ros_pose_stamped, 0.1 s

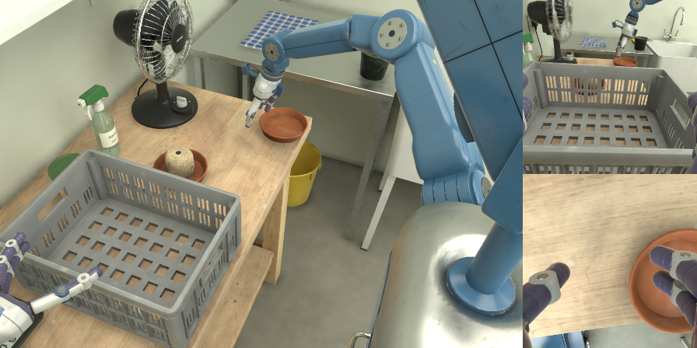R 599 -561 110, 26 -3 -97, -12 -99 0, 68, tips 0 -43 147, 12 41 148, -12 45 148. L 679 117 270, -3 -100 -8, -100 3 2, 126, tips 0 75 145, 12 -74 147, -12 -74 147. Camera 231 389 893, 24 -66 -71, -93 -37 3
right_pose: {position: {x: 0.5985, y: -0.5612, z: 0.1098}, orientation: {x: 0.990, y: -0.059, z: 0.131, w: 0.009}}
right_gripper: {position: 0.0685}
right_thumb: {thumb_x: 0.0000, thumb_y: -0.0429, thumb_z: 0.1473}
right_index: {index_x: 0.0115, index_y: 0.0406, index_z: 0.1484}
right_middle: {middle_x: -0.0115, middle_y: 0.0446, middle_z: 0.1478}
left_pose: {position: {x: 0.6786, y: 0.1170, z: 0.2699}, orientation: {x: 0.515, y: -0.524, z: 0.467, w: 0.492}}
left_gripper: {position: 0.1261}
left_thumb: {thumb_x: 0.0000, thumb_y: 0.0751, thumb_z: 0.1455}
left_index: {index_x: 0.0115, index_y: -0.0741, index_z: 0.1465}
left_middle: {middle_x: -0.0115, middle_y: -0.0741, middle_z: 0.1465}

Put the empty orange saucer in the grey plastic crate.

right_pose: {position: {x: 0.5985, y: -0.5613, z: 0.1095}, orientation: {x: 0.990, y: -0.059, z: 0.131, w: 0.009}}
right_gripper: {position: 0.1261}
right_thumb: {thumb_x: 0.0000, thumb_y: -0.0869, thumb_z: 0.1383}
right_index: {index_x: 0.0115, index_y: 0.0846, index_z: 0.1404}
right_middle: {middle_x: -0.0115, middle_y: 0.0856, middle_z: 0.1398}
left_pose: {position: {x: 0.6786, y: 0.1169, z: 0.2701}, orientation: {x: 0.515, y: -0.524, z: 0.467, w: 0.491}}
